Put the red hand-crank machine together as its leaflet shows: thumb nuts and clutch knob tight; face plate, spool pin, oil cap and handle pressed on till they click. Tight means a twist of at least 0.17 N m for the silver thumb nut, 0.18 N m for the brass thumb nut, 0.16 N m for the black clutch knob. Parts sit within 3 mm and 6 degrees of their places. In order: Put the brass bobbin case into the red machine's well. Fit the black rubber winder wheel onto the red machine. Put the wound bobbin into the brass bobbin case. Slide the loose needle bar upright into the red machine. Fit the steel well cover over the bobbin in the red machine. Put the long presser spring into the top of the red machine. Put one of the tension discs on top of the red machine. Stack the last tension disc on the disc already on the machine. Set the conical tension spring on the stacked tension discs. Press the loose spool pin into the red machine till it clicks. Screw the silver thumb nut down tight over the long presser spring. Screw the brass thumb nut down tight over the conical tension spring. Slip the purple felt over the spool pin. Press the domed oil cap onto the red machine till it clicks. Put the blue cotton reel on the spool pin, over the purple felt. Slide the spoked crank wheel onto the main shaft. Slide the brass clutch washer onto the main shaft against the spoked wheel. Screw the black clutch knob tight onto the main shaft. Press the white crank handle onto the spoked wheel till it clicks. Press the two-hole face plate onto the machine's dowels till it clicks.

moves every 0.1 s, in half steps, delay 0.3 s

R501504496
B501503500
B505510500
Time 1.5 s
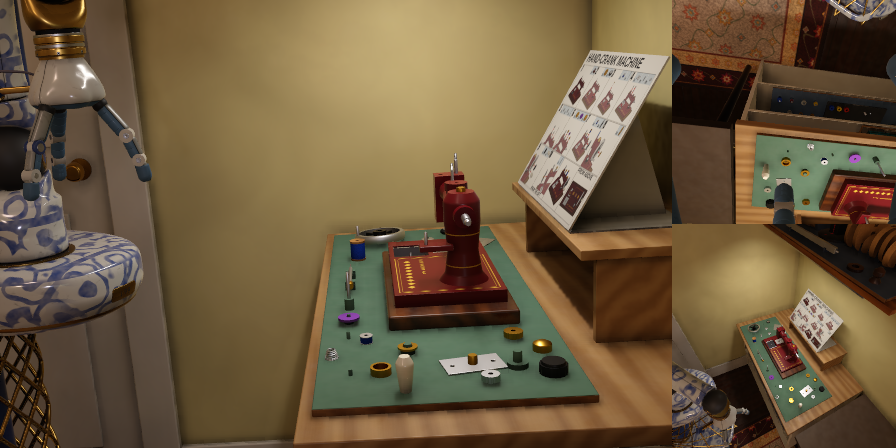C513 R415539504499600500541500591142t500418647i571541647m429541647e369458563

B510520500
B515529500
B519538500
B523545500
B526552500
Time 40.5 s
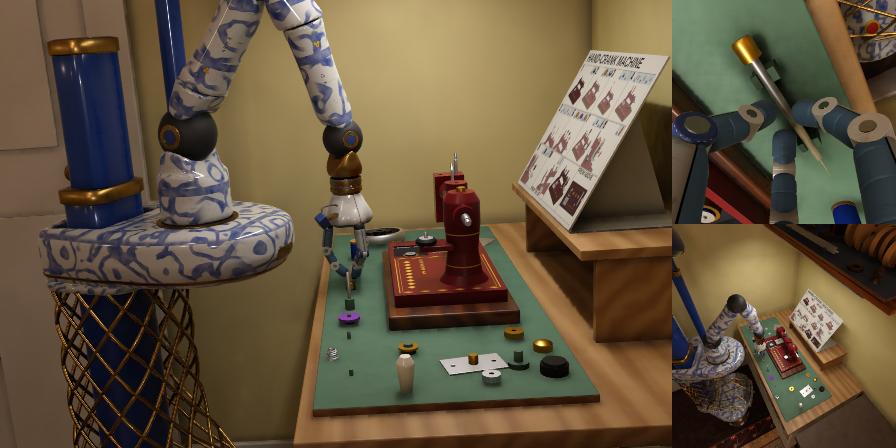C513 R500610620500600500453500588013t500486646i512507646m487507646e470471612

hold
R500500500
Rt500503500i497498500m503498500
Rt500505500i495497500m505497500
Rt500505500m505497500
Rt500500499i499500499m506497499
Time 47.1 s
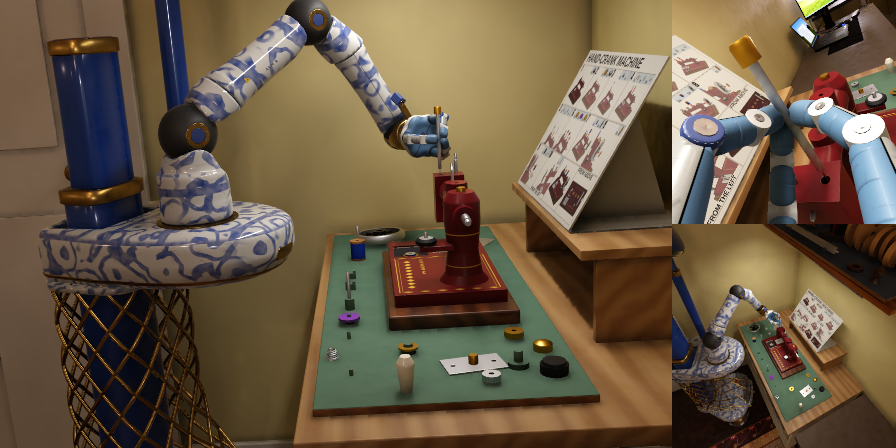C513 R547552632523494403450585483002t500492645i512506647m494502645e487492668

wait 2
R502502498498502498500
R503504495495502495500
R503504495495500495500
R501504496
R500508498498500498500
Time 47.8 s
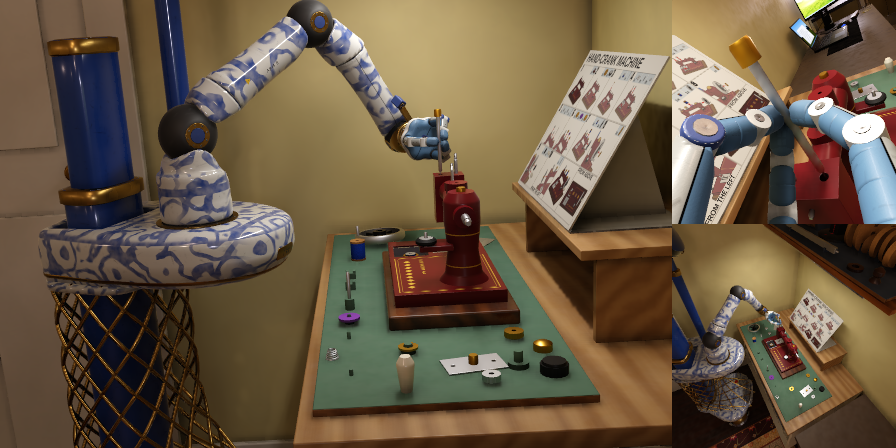C513 R547553632522493403451585483002t500492645i512506647m494502645e487494669

R500510498
R500510500
R500498500i480488487m512497493
hold
Rt500510495i480489487
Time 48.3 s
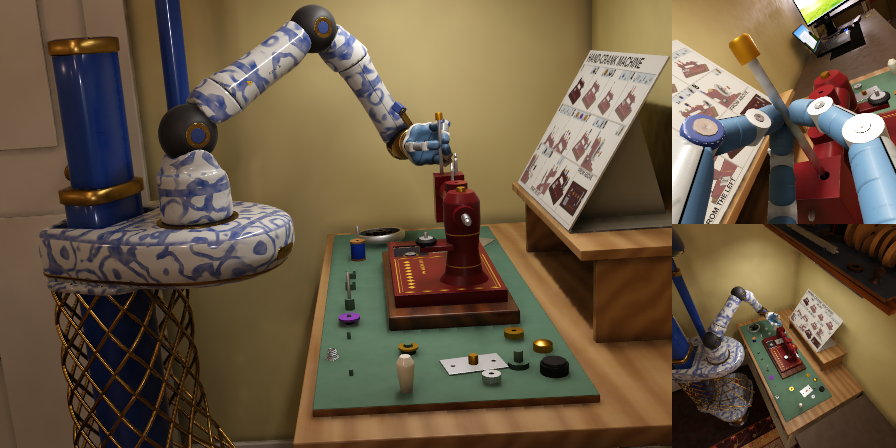C513 R547555631522490403453586480003t500491645i512505647m494501645e489496670

hold
Rt500509495
hold
hold
hold
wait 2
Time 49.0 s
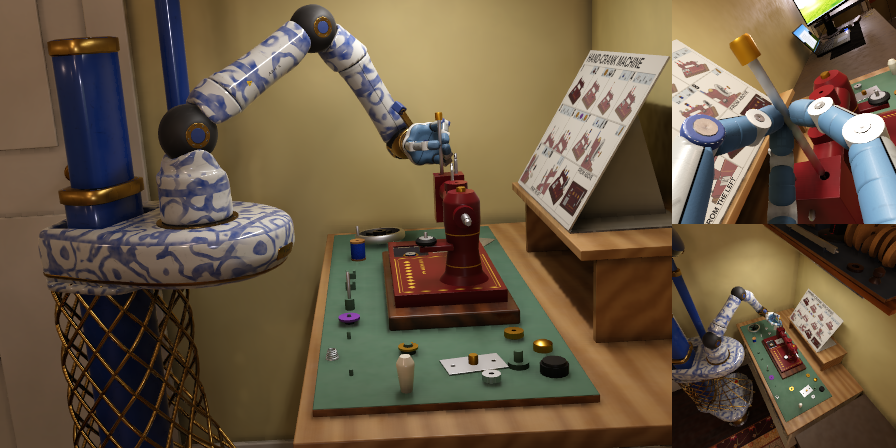C513 R547555631522490403453586481002t500492645i512505647m494501645e489496670

hold
hold
hold
Ri479489487m512498494
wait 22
Rt500509495i478489486
hold
hold
R500502500498500498500
R500504500494500499500e500512514
R500506502494500499500m511499495e497514521
R498510502e497512519
R500500500
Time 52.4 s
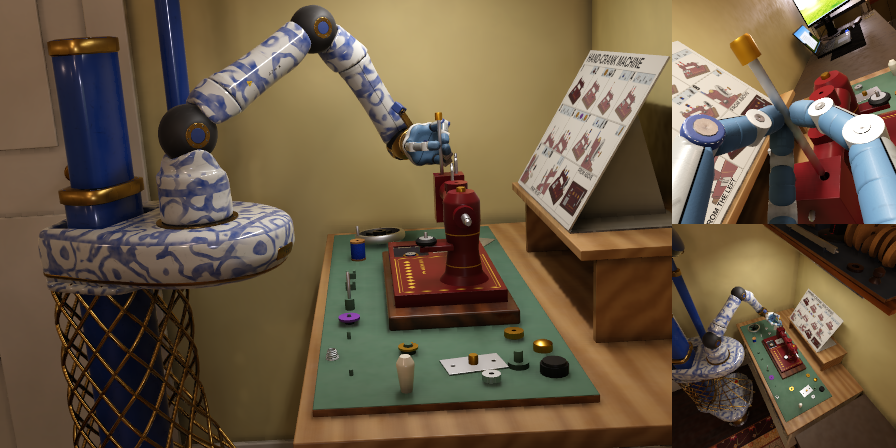C513 R547555631522489403453586479002t500492645i512506647m494502645e489496670

hold
hold
hold
hold
hold
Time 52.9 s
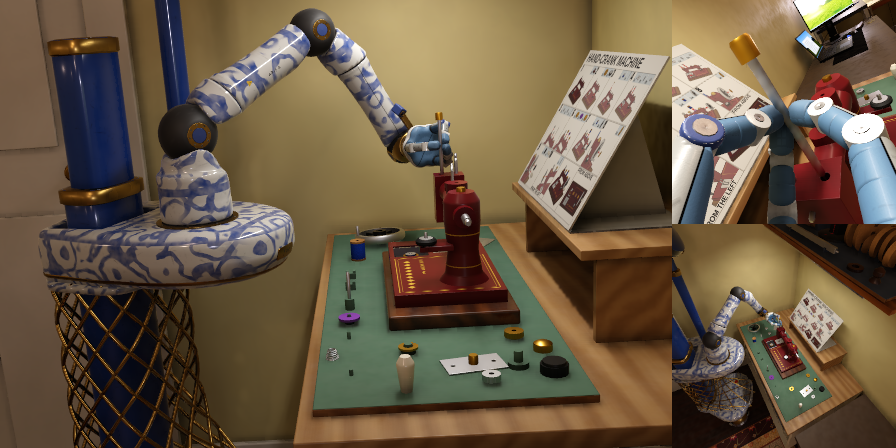C513 R547555631522487403454586478002t500491645i511506647m494501646e488498673

hold
R498500500
R498498502
R498498502
R498500502500500498500
R498504502
R500508500
R500512500e507506495
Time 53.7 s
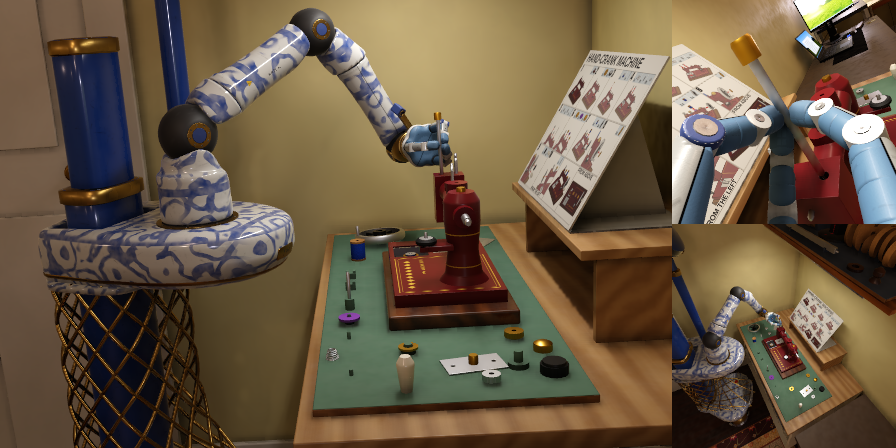C513 R547555632522487403454586478002t500492645i511506647m494502646e488498673

R500498500i477491486e500498500
hold
R500498500
hold
hold
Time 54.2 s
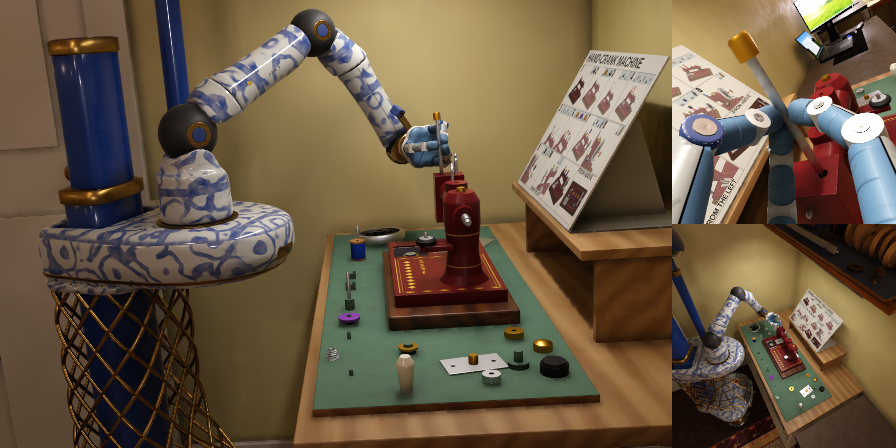C513 R547555632522486403454586477002t500492645i512506647m494502646e488498673

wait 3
R500502502
R500506502
R500510500
R500500500i476492486m512499494
hold
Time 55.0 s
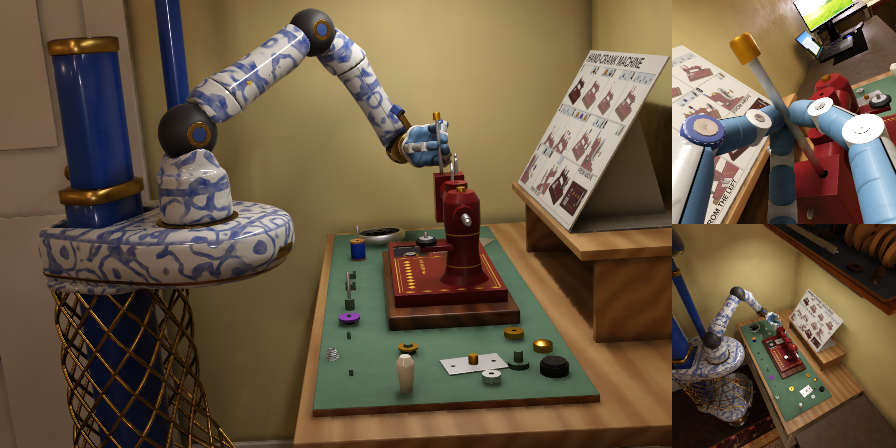C513 R547555632522486403454586477002t500492645i512506647m494502646e488498673

hold
hold
hold
hold
hold
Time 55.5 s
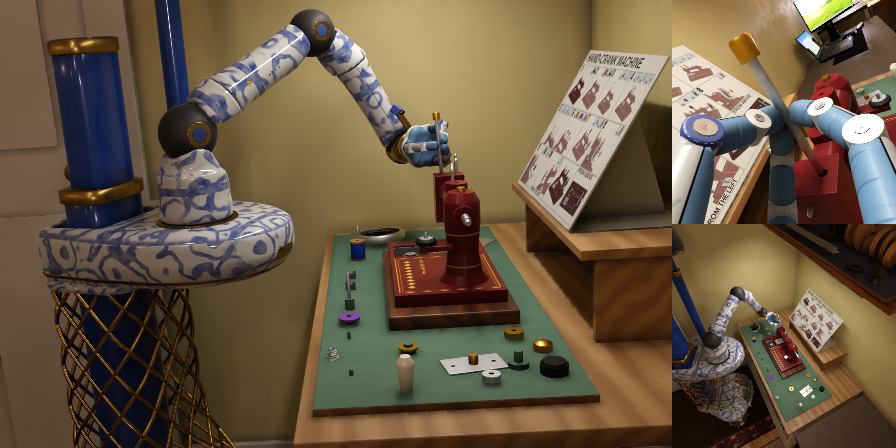C513 R547555632522486403454586477002t500492645i512506647m494502646e488498674

R500500500500500502500
R498500502503500504500
hold
R498504502502500502500
R500508500
R500510500502500500500
R500510500
R500510500
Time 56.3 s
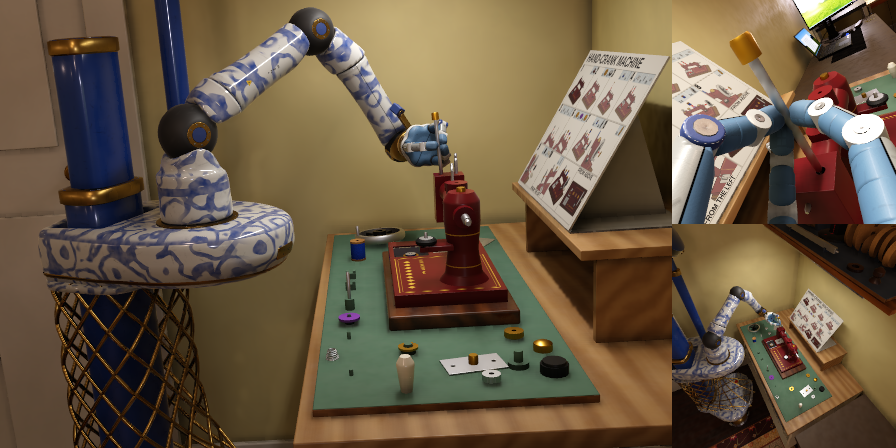C513 R547555633522488403453585479002t500492645i511506647m494502646e488497673

R500510500
R500510500
R500510500
R500510500
R500506498
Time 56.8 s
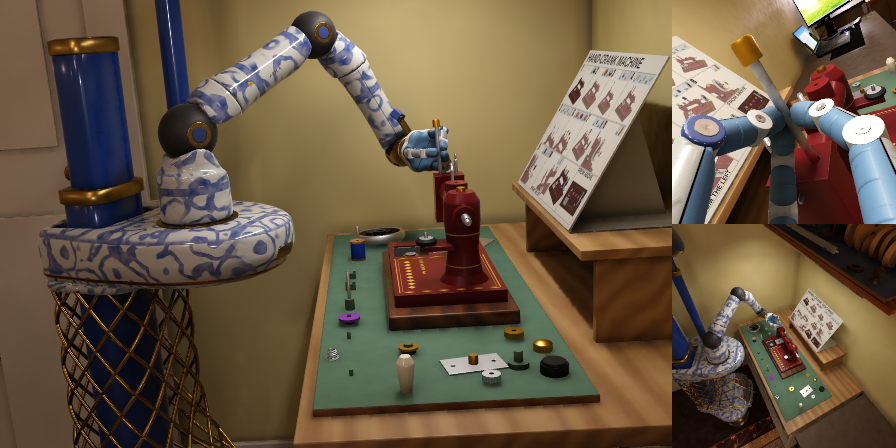C513 R547558633522489403453586479002t500493644i511507647m494503646e489499674

hold
R500500500
hold
hold
hold
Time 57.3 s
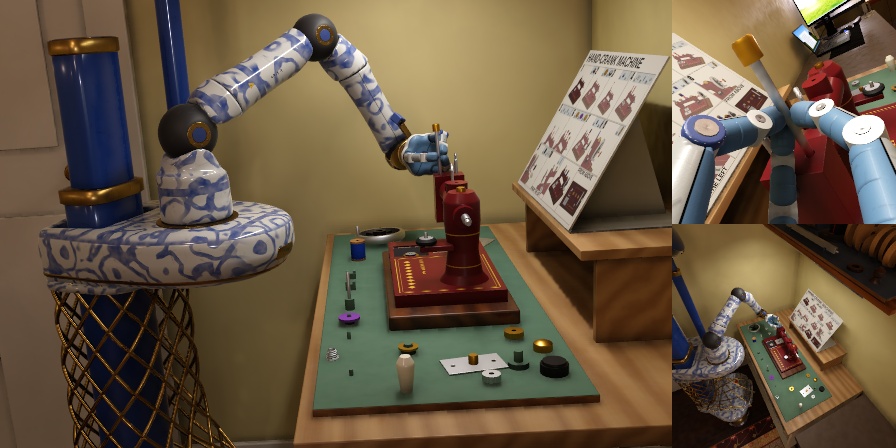C513 R547560633522489403453586479002t500493644i511507647m494503646e489501674

hold
R500498500510500503500t500506497i481492488m510498495
R500498500523500505500t500502499i492497496m504499498
R500498500533502506500t500499500i501500500m499500500
R502498500537504507500t500499500i501500500m499501500
R502498500538506509500t500498500i501501500m499501500
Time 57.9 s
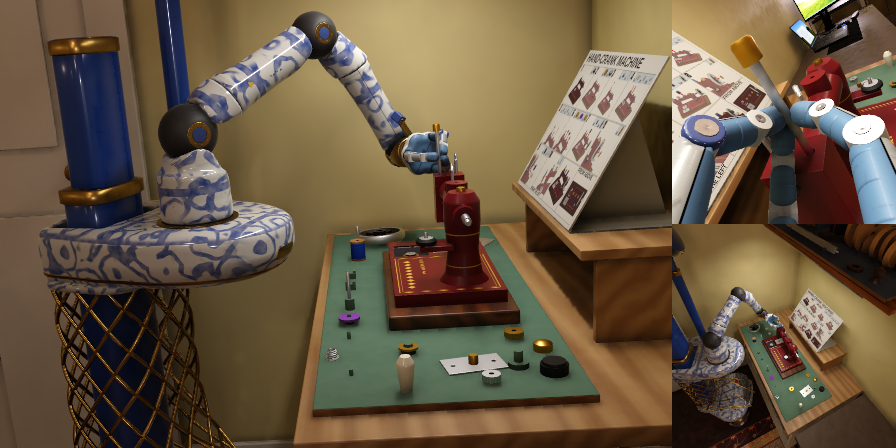C513 R547560633522494403452586484003t500493644i511507647m494503646e489499674

R502498498538506509500t500498500m498501500
R502498498539508507500t500496500i502501499m497502500
R502498498539508507500
R502498498539506507500
R499498496539506507500
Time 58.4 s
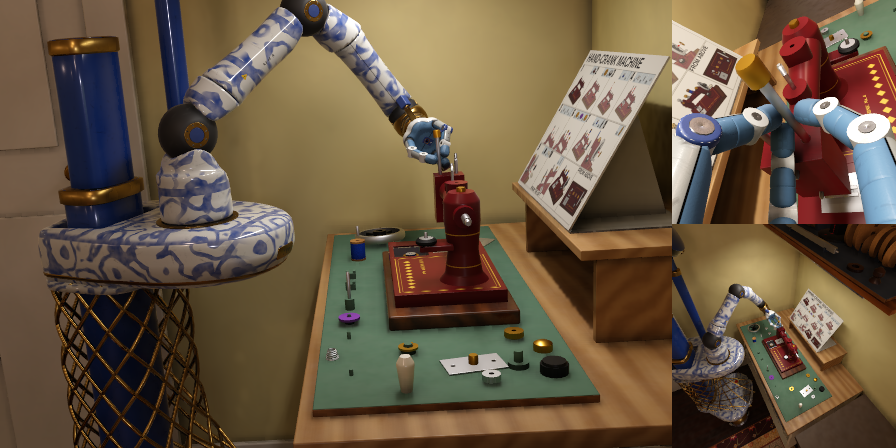C513 R547561632517527405446583514008t500489645i514509648m491504646e485488665

R499500496541506504500
R501500496541506504500
R501500496539506505500t500500499
R501500494539508505500
R501500496539508503500
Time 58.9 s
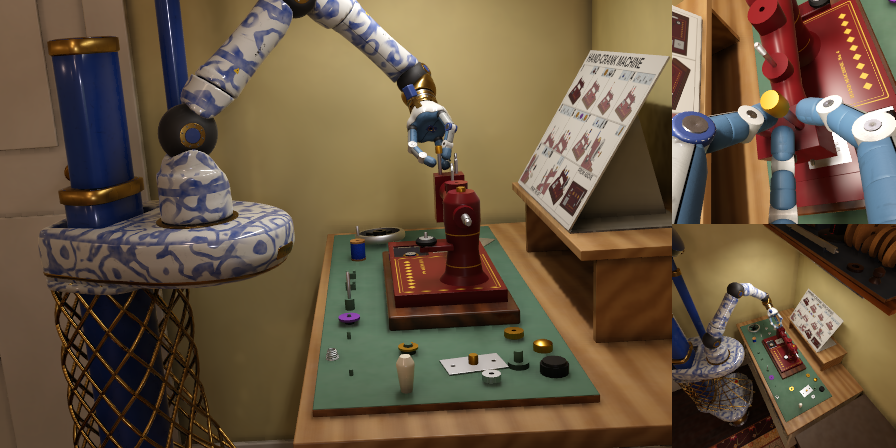C513 R547562632509560420444569545013t500487645i516509647m489505646e481479654

R501500494541508502500
R501500494541506502500t500501500
R501500494539506503500
R499500494538506501500
R501502494540506500500i499499500m499500500
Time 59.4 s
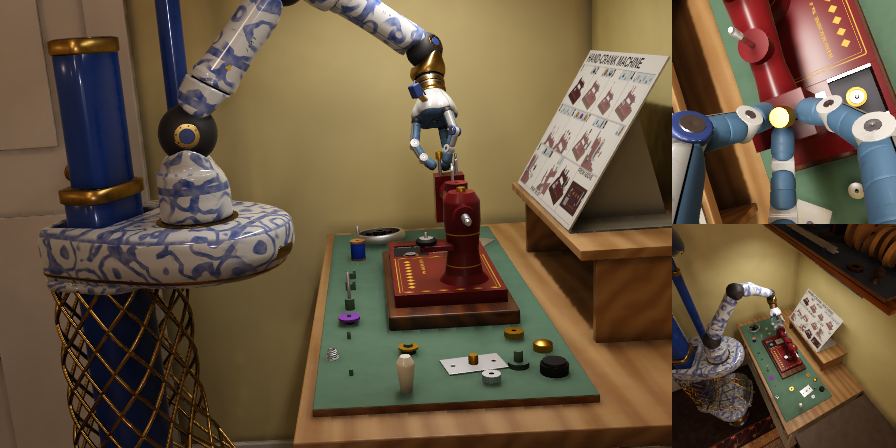C513 R547563632502584446446546570014t500486644i516509647m489505646e477473642

R501502492540506500500
R501504494540506500500t500500501i498499500
R499504494538506501500t500500501i499500500m498501500
R499504494534506499500
R499502496520504499500m499501500
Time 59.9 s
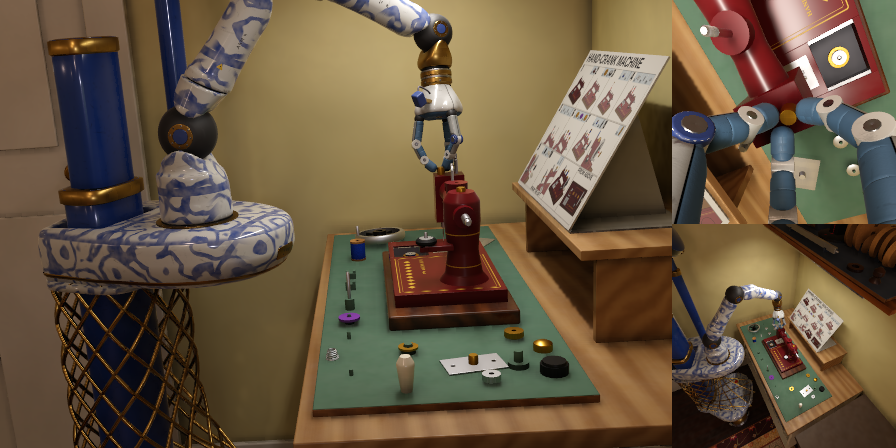C513 R547564631500597476450521584013t500487644i516509647m488505646e474470631

R500502498508502501500
hold
hold
Ri499499499
hold
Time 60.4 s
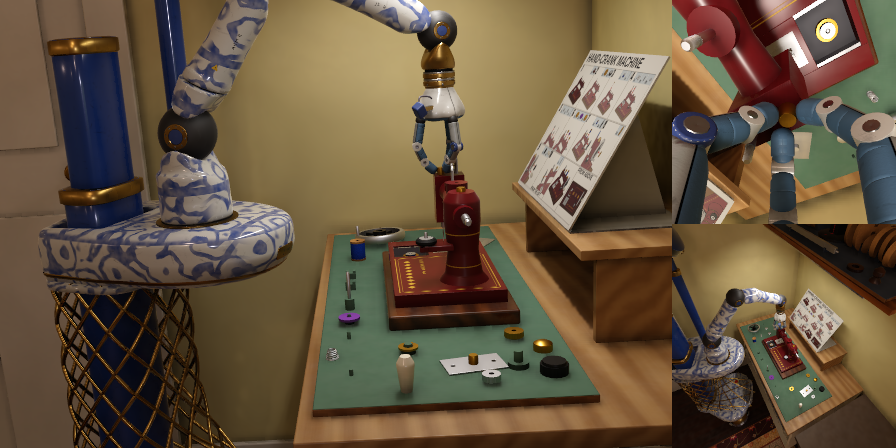C513 R547565631500600499453501588015t500487645i515510647m487506646e473470624

hold
R498500498t500495500i502500499m496503500
R496500499t500493501i503500499
R496500501
R496500501i501501500m498502500
R496500501
R496500499
